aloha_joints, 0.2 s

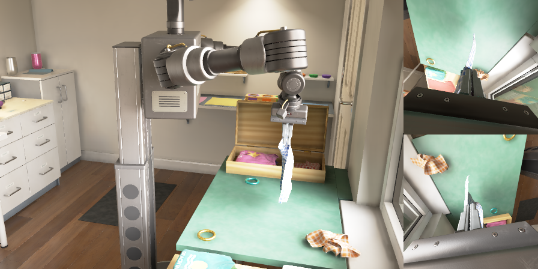R joints 106 41 -104 127 -69 7 100, 435 -205 319, 2 19 -98, -98 21 2, 2. L joints 86 15 -87 105 -70 -2 86, 465 -17 276, -3 -39 -92, 100 -5 -1, 2. Torso joints 801. Base. Camera 209 -1473 742, -4 95 -31, 100 4 1
[1.495, 0.254, -1.522, 1.824, -1.219, -0.033, 1.499, 0.02, 1.858, 0.707, -1.820, 2.224, -1.201, 0.125, 1.739, 0.02, 0.801, 0.000, 0.000, 0.000]

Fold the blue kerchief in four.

[1.640, 0.242, -1.646, 1.799, -1.215, 0.116, 1.453, 0.03, 1.844, 0.671, -1.818, 2.217, -1.195, 0.125, 1.769, 0.03, 0.801, 0.000, 0.000, 0.000]
